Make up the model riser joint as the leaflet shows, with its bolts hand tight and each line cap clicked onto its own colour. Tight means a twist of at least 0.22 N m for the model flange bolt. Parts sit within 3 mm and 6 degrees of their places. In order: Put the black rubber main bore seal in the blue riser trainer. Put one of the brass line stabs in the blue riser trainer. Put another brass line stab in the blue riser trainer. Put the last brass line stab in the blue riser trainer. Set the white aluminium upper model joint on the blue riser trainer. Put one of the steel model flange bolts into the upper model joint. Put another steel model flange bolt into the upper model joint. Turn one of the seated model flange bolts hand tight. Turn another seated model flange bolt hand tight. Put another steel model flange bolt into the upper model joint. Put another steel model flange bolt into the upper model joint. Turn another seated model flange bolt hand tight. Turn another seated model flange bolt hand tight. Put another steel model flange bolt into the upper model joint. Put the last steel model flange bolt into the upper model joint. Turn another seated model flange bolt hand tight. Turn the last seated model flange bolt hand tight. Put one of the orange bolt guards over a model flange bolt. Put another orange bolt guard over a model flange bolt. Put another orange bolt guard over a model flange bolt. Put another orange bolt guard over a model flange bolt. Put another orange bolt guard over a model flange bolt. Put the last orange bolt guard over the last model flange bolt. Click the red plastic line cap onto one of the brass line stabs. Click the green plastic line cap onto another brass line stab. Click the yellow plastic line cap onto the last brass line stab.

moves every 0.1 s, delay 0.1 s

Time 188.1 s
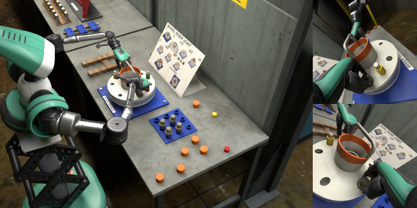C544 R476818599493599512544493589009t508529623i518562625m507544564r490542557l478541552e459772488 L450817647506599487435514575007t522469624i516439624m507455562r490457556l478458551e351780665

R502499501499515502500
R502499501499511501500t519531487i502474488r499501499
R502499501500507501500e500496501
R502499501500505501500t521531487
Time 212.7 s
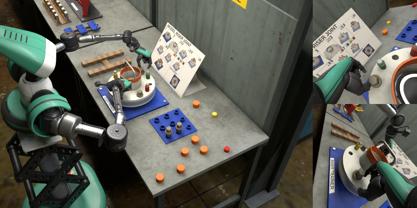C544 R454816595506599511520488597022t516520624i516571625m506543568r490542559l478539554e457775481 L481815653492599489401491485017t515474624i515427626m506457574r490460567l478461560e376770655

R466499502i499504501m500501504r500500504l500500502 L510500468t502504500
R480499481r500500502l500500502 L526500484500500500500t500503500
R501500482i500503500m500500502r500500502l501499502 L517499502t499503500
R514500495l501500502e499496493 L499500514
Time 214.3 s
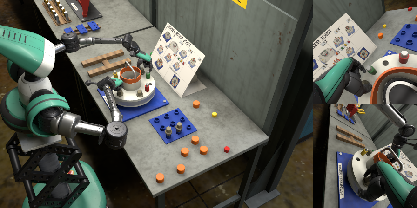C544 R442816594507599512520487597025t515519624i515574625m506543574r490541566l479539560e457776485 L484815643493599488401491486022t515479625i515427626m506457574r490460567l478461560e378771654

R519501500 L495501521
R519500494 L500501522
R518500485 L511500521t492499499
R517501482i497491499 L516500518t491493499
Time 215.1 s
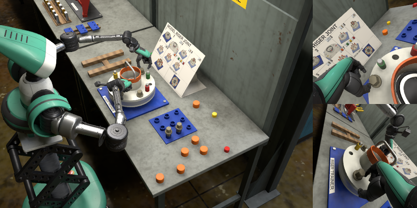C544 R454817595506599511520488597024t515519624i515571625m506543574r490541566l479539560e457775481 L481815653493599489401491485019t512476623i515427626m506457574r490460567l478461560e376771656

R465499502i500505501 L509499469e512496492
R478500481i500505501 L525500485t503503501
R501500482 L517500503
R515500495 L500500514
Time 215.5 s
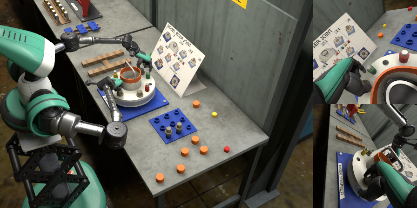C544 R442817595507599511520487597025t515519624i515574625m506543574r490541566l479539560e457776485 L484815643493599488401491486022t515479624i515427626m506457574r490460567l478461560e378770654

R518500500i500501500e499496495 L494500521
R520500495e498494489 L500500522t497500500
R519501486i498499499e496495483 L511501521t492499500
R519501482i496494499 L517501517t491493499
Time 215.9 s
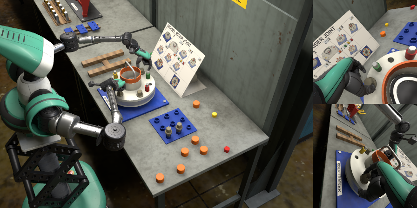C544 R446816594506599512518487598030t515519624i518584626m506543574r490541566l479539560e457775482 L483815650493599488401491485032t522489625i515427626m506457574r490460567l478461560e378770654

R522501497i496485499 L500500510t492485498
R520501515i496476499 L477500500t498487498
R492499525i500480498 L473499481t500497500
R467497523i501497500 L485499464t503502501
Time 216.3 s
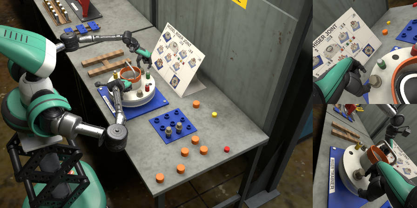C544 R454817595506599511520488597025t515519624i514573625m506543574r490541566l479539560e457775481 L481816653493599489401491485019t512476623i515427626m506457574r490460567l478461560e376771655

R465498502i500503501 L509499469
R479500481i501505501e498498486 L526500485
R501501482 L518500502
R515501495 L499500514e497497503
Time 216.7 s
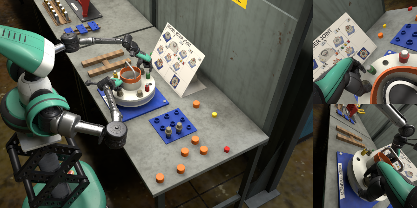C544 R442817595507599511520487597025t515519624i515574625m506543574r490541566l479539560e457776485 L485815643493599488401491486022t515479625i515427626m506457574r490460567l478461560e378771654

R518500500 L493499522
R520500495 L499500523
R519500486 L511500521t492499499
R517501483i496492499 L517500516t491492499
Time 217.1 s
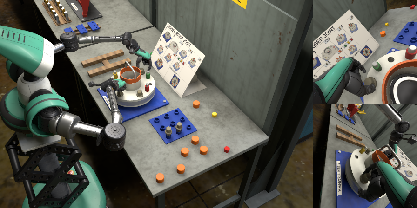C544 R447817594507599512518487598031t515519624i519585626m506543574r490541566l479539560e457775482 L483815650493599488401491485032t522489625i515427626m506457574r490460567l478461560e378770654

R520501497i496483499 L500500509t492486498
R518501515i497475499 L477500500t498487499
R492499525i500480498 L472499481t500497500
R468498523i500498500 L486499464t503501501
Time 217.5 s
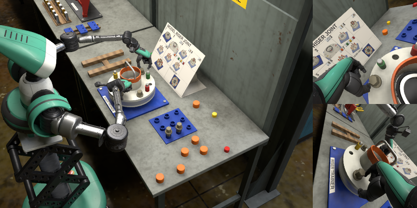C544 R454818595506599511520488597024t515519624i515571625m506543574r490541566l479539560e457775481 L481816653493599489401491485019t512476624i515427626m506457574r490460567l478461560e376771656

R466499502i500504501e501500507 L510500469t503503501
R479500481i500505501 L526500485
R501500482i500503500 L517499502
R514501495 L499500514
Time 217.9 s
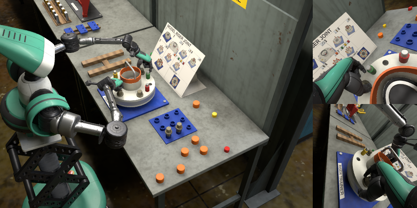C544 R443817595507599511520487597025t515519624i515574625m506543574r490541566l479539560e457775485 L485816643493599488401491486021t515478625i515427626m506457574r490460567l478461560e378771654

R518500500 L493500522
R520500495i498501500 L500500523
R519500486i498499500 L512500521t492499499
R519500482i496494499 L517501516
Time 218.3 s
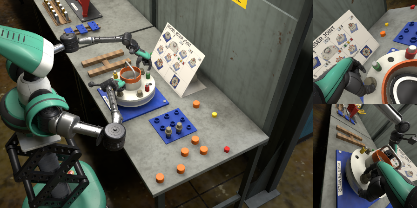C544 R446817594506599512518487598030t515519624i518583626m506543574r490541566l479539560e457775482 L483816650493599488401491485032t522489626i515427626m506457574r490460567l478461560e378771654

R522501497i495485499 L500500509t493486498e495497504
R522501514i496476499 L477499501t498488498e473498521
R499499521i500480499 L474498489t501497500
R479497519i501497500 L485499478t503501501
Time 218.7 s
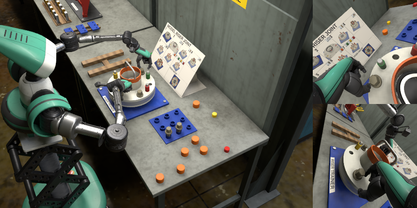C544 R455818595506599511519488597024t515519624i514572625m506543574r490541566l479539560e457775481 L481816653493599489401491485020t512477623i515427626m506457574r490460567l478461560e376771656

R481499511i500503501 L495500482t503503501
Ri501505500 L500501492
hold
hold
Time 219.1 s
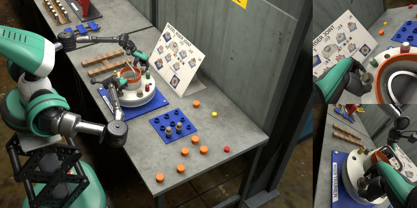C544 R448817599507599511520488597025t515519624i515574625m506543574r490541566l479539560e458776487 L478816647493599489401492485022t515479624i515427626m506457574r490460567l478461560e373771658

R493499504 L498499492
R486499505 L500499486
R483499491e500497494 L513499487
R486499478 L526499494
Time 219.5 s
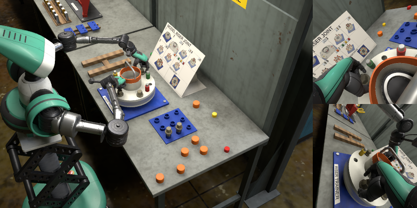C544 R445817600507599511519488597026t515519624i515575625m506543574r490541566l479539560e458777489 L479816644493599488401491485022t515479624i515427626m506457574r490460567l478461560e373771657

R501500482 L516499504
R515500495 L499500515
R518500500 L493501521
R520500495 L500501522
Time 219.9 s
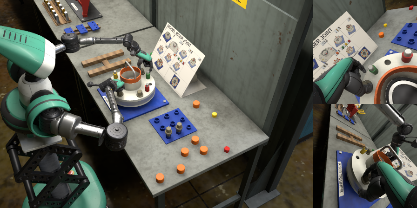C544 R445817594506599512519487597026t515519624i518576625m506543574r490541566l479539560e457775483 L483816646493599488401491486022t521479624i515427626m506457574r490460567l478461560e378771654

R518501486i497497500 L511501521t492499500
R517501482i496491500 L516500518
R519501497i496482500 L499499511t491484499e495496504
R518501516i498474500 L477499500t497485498
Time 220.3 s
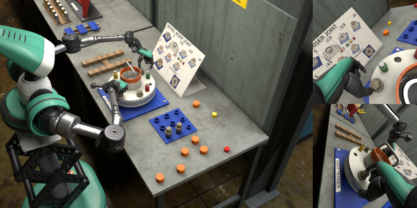C544 R450817592507599512519487597034t515519624i515592625m506543574r490541566l479539560e456775479 L486816654493599488401491485027t514484625i515427626m506457574r490460567l478461560e381771652

R492499525i501480498 L473499481t500496499
R468498523i500498499 L486500464t503501500
R466499502i500505500 L509500469t503503501
R478500481i501505500e498498486 L526500485
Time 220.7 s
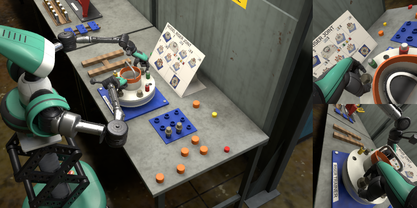C544 R445817600507599511519488597023t515519624i515570625m506543574r490541566l479539560e458776487 L479816645494599489401492485021t514478624i515427626m506457574r490460567l478461560e373771657

R500500482 L517499502
R515500495 L499499514
R518500500 L493500522
R520500496i498501501 L500501523t497501500
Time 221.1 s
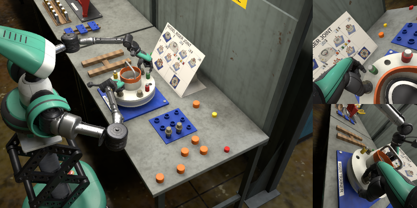C544 R445818594506599512518487597025t515519624i518574625m506543574r490541566l479539560e457775483 L483816646493599488401491486022t520479625i515427626m506457574r490460567l478461560e378771654

R519500487i496500500 L511501521t492500500
R520501483i495496500 L517501517t491493499
R524501498i494488499 L500501510t492486498
R524501515i494478499 L478500501t498487498e474500520
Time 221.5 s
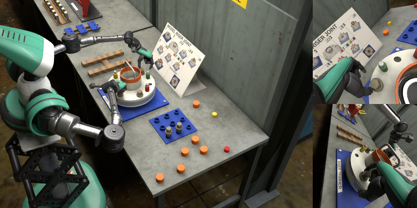C544 R449818592507599512517487598035t515519624i518594626m506543574r490541566l479539560e456775479 L485816654493599488401491485027t514484625i515427626m506457574r490460567l478461560e381771652

R495500524i498478498 L474499481t500497500e473498520
R469498522i501496499 L486498463t502501501e490498507
R465499501i501503500 L508499469e512499492
R479499482 L525500486t502501500e525498482
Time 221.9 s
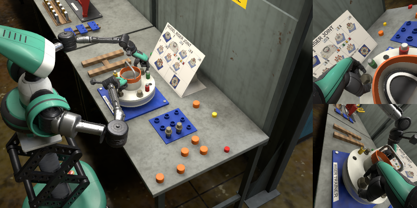C544 R446818599507599511519488597023t515519624i515571625m506543574r490541566l479539560e458776487 L479816644494599489401492486021t514478624i515427626m506457574r490460567l478461560e373771657

R501500483i500503501 L517501503
R515500495 L500500514
R518500500 L494500521
R521501495i498501500 L499500522t496501500
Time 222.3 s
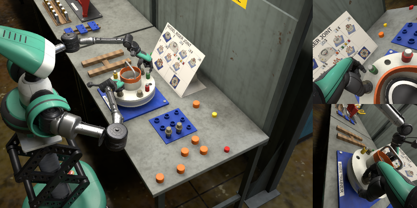C544 R445818594506599512518487597026t515519624i517576626m506543574r490541566l479539560e457776483 L483816646493599488401491486022t521479624i515427626m506457574r490460567l478461560e378771654

R519501486 L511500521
R517501482i496491499 L516500518
R519501497i496482499 L499500511t490485499
R518500516i498474499e505498518 L477500500t497485499
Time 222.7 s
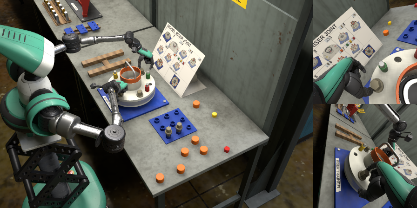C544 R450818592507599511519487597034t515519624i514592625m506543574r490541566l479539560e456775478 L486817654493599488401491485028t514484625i515427626m506457574r490460567l478461560e381771652

R492498526i501481498e507500529 L473499481t500496500
R468498523i501498500e505502528 L486498464t503501500
R466499501i500505501 L509500469
R479500481 L525500485t502502500
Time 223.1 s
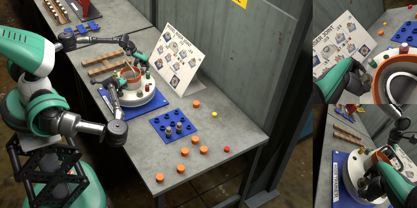C544 R445818600507599511519488597023t515519624i515570625m506543574r490541566l479539560e458775487 L479816645494599489401492485021t514478624i515427626m506457574r490460567l478461560e373771657

R500500482 L517500502
R515500495i500501500 L499499514
R518500500 L493500522
R520500495i498502500 L500500523
